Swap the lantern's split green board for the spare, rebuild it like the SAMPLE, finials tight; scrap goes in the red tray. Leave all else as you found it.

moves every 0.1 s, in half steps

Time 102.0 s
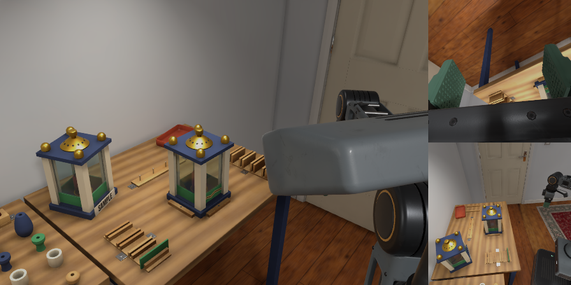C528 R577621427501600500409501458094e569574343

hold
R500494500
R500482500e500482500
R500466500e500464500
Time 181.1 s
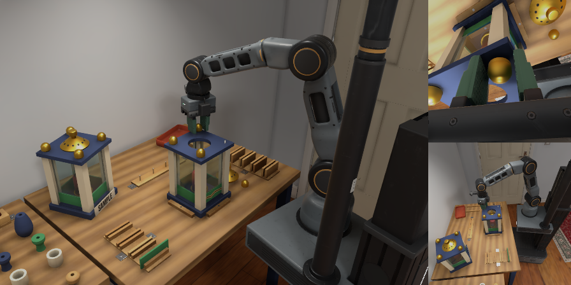C528 R490630514500600500587500550033e561559473

R500500500500594500500
R500500500500616500500
R500500500500620500500
R500500500498622499500
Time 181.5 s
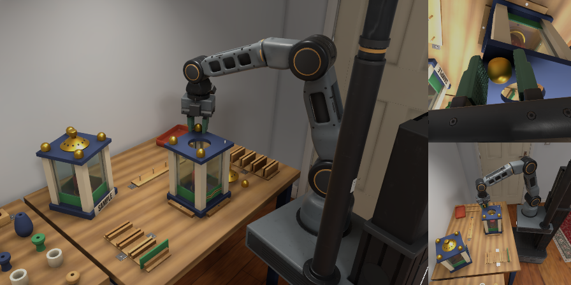C528 R490630514500600501595500469033e561559473

R502500501498622499500
R501500503500622500500
R500500500500622500500
R500500500500622500500
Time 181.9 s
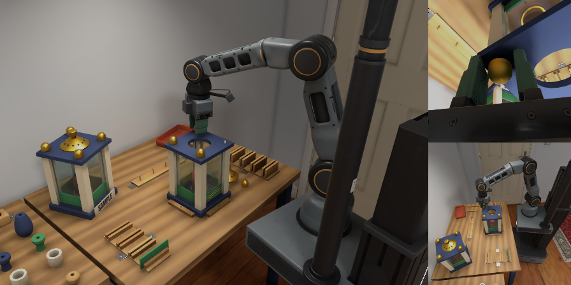C528 R490630514500600500535500406033e561559473

R500500500498620499500
R500500500498620499500
R500500500500622500500
R500500500500622500500
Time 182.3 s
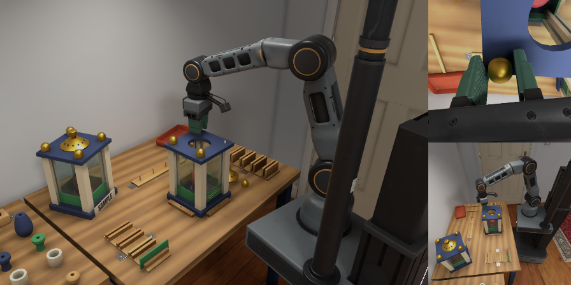C528 R490630514500600501448501414033e561559473

R500498500499622502500
R500500500497622501500
R500500500498620499500
R500500500498620499500
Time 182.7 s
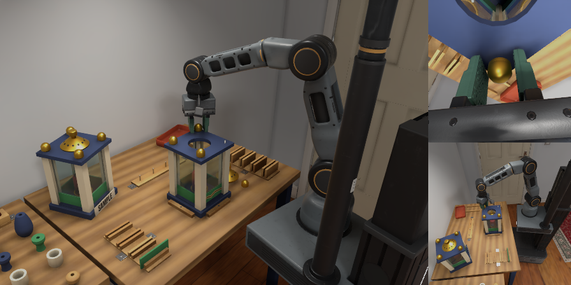C528 R490630514500600500401500486033e561559473

R500500500500622500500
R500500500500622500500
R500500500498620499500
R500500500498622499500
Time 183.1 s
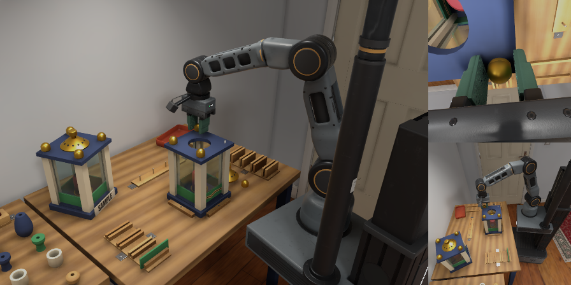C528 R490630514500600500428500569033e561559473

R500500500500622500500
R500500500500622500500
R500500500498612499467
R500500500498572499500
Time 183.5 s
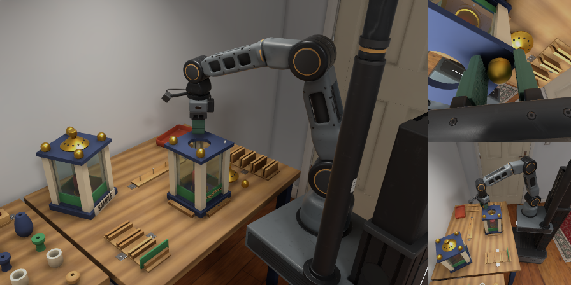C528 R490630514500600500502500600033e561559473

hold
hold
hold
hold
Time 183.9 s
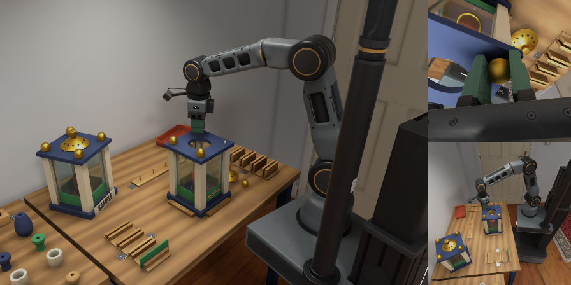C528 R490630514500600500507500600025e561559473

R502498501502492501500
R502498501502450501500
R502498501500406500500
R502498501502384501500
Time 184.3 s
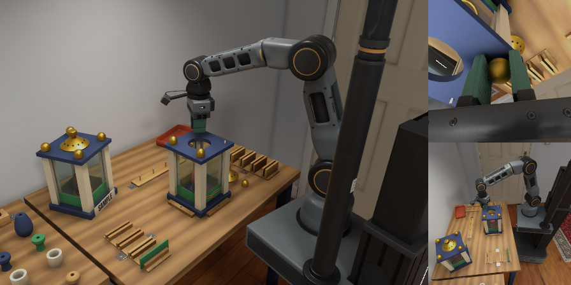C528 R490630514500600500462500592025e561559473

R502498501502378501500
R502498501502378501500
R502498501502380501500
R500498500502380501500
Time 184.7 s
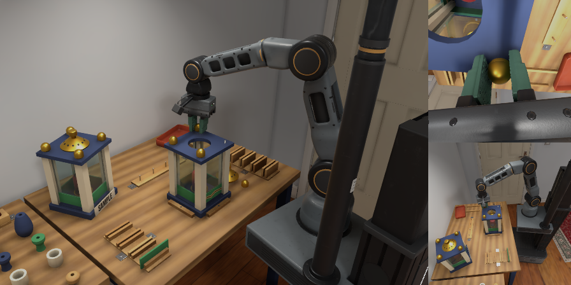C528 R490630514500600500404500528024e561559473

R500498500502378501500
R500498500502378501500
R499498502502378501500
R499498502501378503500
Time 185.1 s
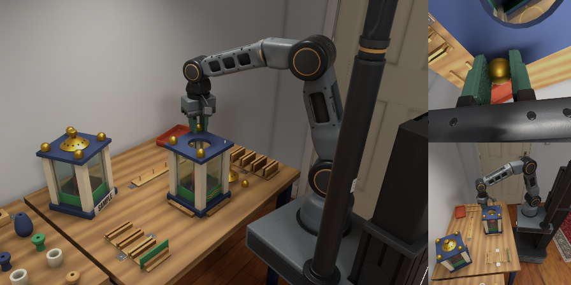C528 R490630514500600500418500442024e561559473

R499498502501378503500
R500498500501378503500
R500498500502380501500
R500498500502380501500
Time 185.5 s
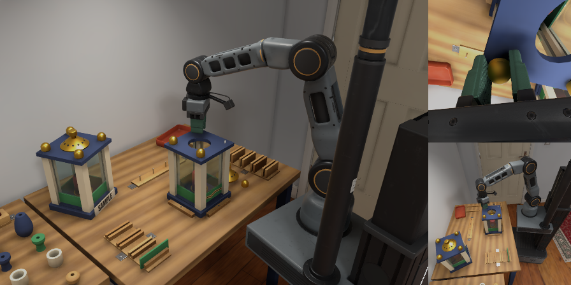C528 R490630514500600500493500400024e561559473

R500498500500378500500
R500498500502378501500
R500498500502378501500
R500498500502378501500
